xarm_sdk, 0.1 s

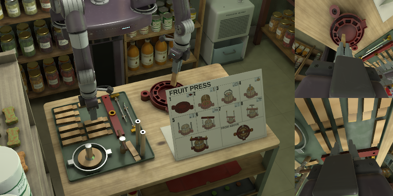R 461 -176 938, 0 3 -100, -100 -1 0, 31. L 407 228 1045, -1 -10 -100, 55 -83 8, 7. Base. Camera 1648 -334 2173, -68 23 -69, 32 95 1
right.set_servo_cartesian([460.5, -176.3, 938.0, -179.8, 1.5, -89.3])
right.set_gripper_position(280)
left.set_servo_cartesian([407.4, 227.6, 1045.3, 175.6, 3.7, 32.9])
left.set_gripper_position(63)
base.move(0.0, 0.0, 0.0)

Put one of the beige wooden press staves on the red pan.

right.set_servo_cartesian([461.6, -179.3, 935.7, -179.7, 0.3, -89.3])
left.set_servo_cartesian([403.5, 248.3, 1040.4, 179.3, 0.9, 16.9])
left.set_gripper_position(4)
